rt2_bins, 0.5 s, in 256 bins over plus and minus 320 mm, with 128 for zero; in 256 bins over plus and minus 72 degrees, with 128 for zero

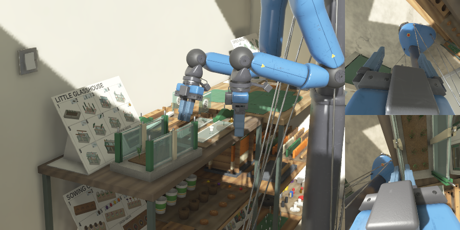R 399 -3 169, 18 30 -94, 86 -51 0, 16. L 211 251 216, 0 0 -100, 0 -100 0, 94. Base. Camera 301 1917 734, 7 -96 -28, -100 -7 1

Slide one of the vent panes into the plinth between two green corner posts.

0 131 79 134 130 126 130 201 128 128 128 128 128 128 0 128 128 128
